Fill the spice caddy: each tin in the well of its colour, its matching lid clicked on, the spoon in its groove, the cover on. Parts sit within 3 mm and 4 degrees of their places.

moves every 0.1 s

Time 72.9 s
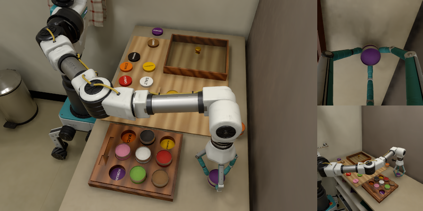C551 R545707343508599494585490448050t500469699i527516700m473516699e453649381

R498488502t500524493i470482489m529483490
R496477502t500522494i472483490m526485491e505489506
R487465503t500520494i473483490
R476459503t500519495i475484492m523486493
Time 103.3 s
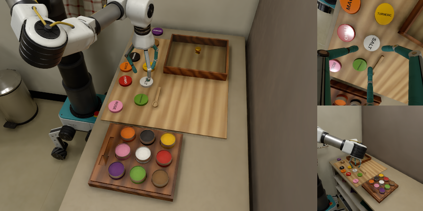C551 R484696454500600499598499478070t500458699i535521699m464521699e428603386

R501533514501502500500
R500521507
hold
hold
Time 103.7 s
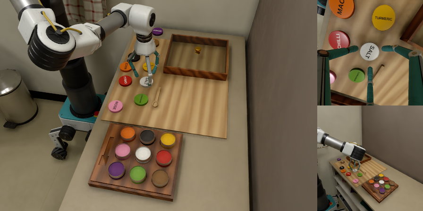C551 R484705458500600500597500476070t500458699i535521699m464521699e429609389

hold
R500498501
R500500501
R499506501
R498513502
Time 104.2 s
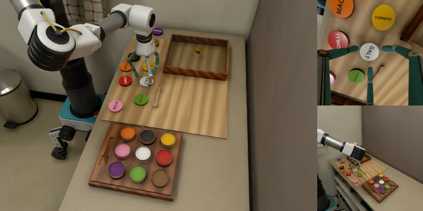C551 R484706458500600500597500476070t500458699i535521699m464521699e429609389

R498517502
R499516502
R499511501
hold
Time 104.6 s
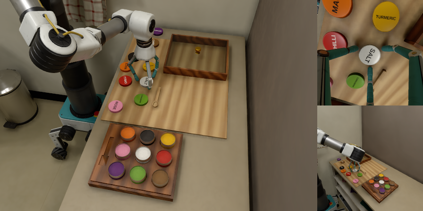C551 R484712458500600500597500476070t500458699i535521699m464521699e429612390

hold
Rt500503500i498499500m502499500
Rt500508500i493496500m507496500
Rt500501500i499499500m501499500
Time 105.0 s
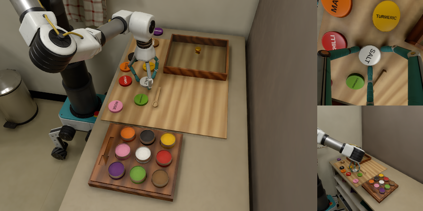C551 R484712458500600500597500476061t500463699i532519699m468519699e428612390

Rt500513498i483490497m517490497
Rt500502500i499499500m502499500
Ri499499500m502499500
Rt500521495i475485493m526485493
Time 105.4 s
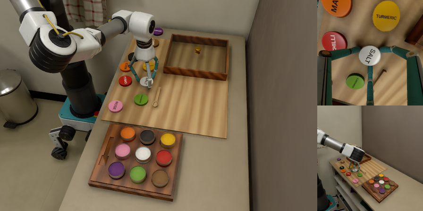C551 R484712458500600500597500476057t500464699i530517699m470517699e428612390

Rt500540486i452472479m548472479
Rt500550479i440466467m559465467
Rt500548481m559464467
Rt500546482i441465467m558462466
hold
R499498501
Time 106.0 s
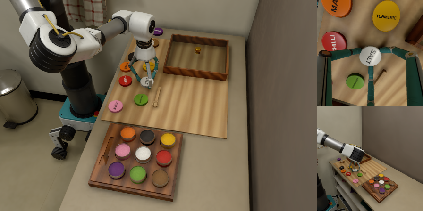C551 R484712458500600500597500476052t500469697i528517699m472519699e428612390

R499489501
R499478499e501487493
R500465492499501500500
R499459482
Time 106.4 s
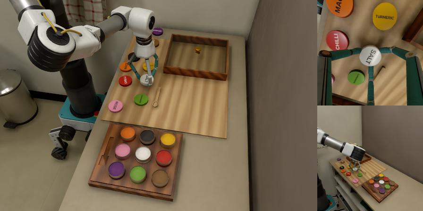C551 R484706457500600500597500476052t500469697i528517699m472519699e429608388

R499459466500502500500
R499465453500503500500
R499474442500504500500t500545483i441466467m558460466
R499482438500504500500
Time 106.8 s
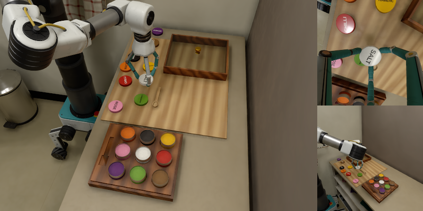C551 R484695445501600500596499474052t500469697i528517699m472519699e420600380

R500490435499504500500e465477478
R499495435499505499500m558462467e466479481
R499497434499505499500
R499498434499505499500
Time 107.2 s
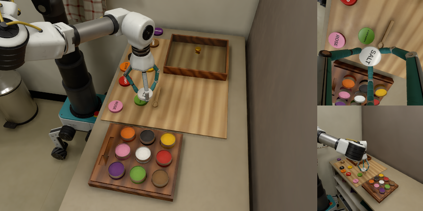C551 R484692419501600499595499468052t500469697i527518698m471518699e409593373

R500498434499504499500
R500498434499504499500
R499498434499504500500
R499498434499505500500
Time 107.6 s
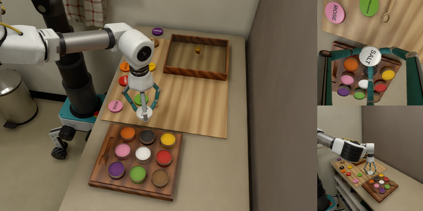C551 R485692396502600499593498463052t500469697i527518698m471518699e400589370

R499499436499504499500
R499500437499504499500e492493497
R499502443499503499500e495494498
R499502449
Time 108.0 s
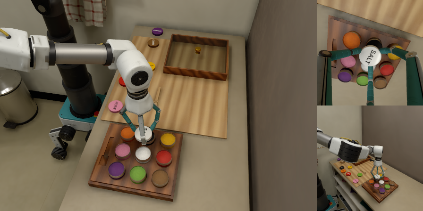C551 R485692376502600499591497459052t500469697i527518698m471518699e397586369

R499507462500502499500
R499509473
R499508486
R500503494499501500500
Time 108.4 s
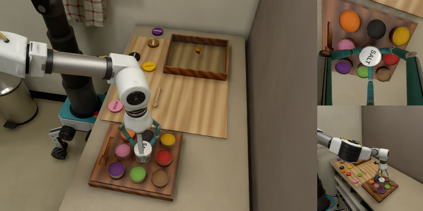C551 R485695363503600499590497457052t500469697i527518698m471518699e397587369

hold
R499498501499500500500
hold
R499499502
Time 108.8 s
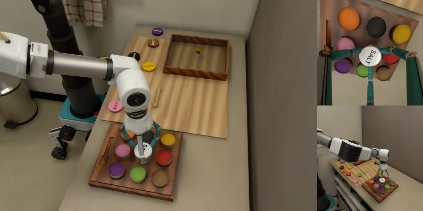C551 R485696362503600498590497457052t500469697i527518698m471518699e397587369

R499502503
R498506504
R498510503t500544484m559462466
R498513502
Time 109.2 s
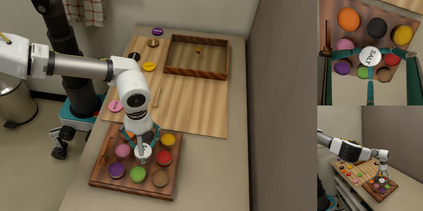C551 R485698362503600498590497457052t500469697i527518698m471518699e398588369

R499515502
R499516501
R500514501
R499515502
